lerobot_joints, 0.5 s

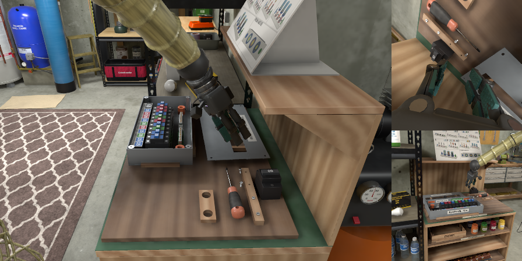R joints 132 24 28 98 -90 -53 63, 876 -277 147, 42 -35 -84, 7 93 -36, 52. Torso joints 644. Camera 471 -844 558, 38 77 -50, 90 -44 1
{"j1.pos": 132.4, "j2.pos": 23.8, "j3.pos": 28.0, "j4.pos": 98.3, "j5.pos": -89.7, "j6.pos": -52.9, "j7.pos": 62.8, "grip.pos": 47, "t1.pos": 643.5}

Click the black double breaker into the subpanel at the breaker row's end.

{"j1.pos": 131.8, "j2.pos": 33.6, "j3.pos": 23.8, "j4.pos": 98.9, "j5.pos": -112.5, "j6.pos": -42.0, "j7.pos": 94.1, "grip.pos": 47, "t1.pos": 643.7}
